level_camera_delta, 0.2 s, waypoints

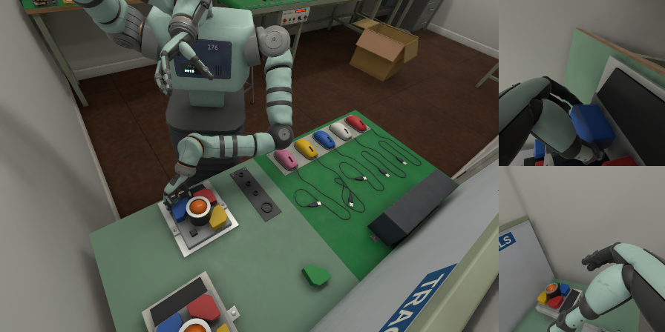R -100 281 443, 54 52 -66, -77 -1 -64, 81, tips 13 -10 103, 18 89 104, 3 90 105. L -165 695 372, 27 87 -42, 83 2 56, 38, tips 7 -5 104, 11 -72 105, 6 -38 53. Base. Camera 742, 7 78 62, 100 -9 0

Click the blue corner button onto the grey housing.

R500501497500500500500 L502504498502500500485t507472496i504529495m500500500 B500500500
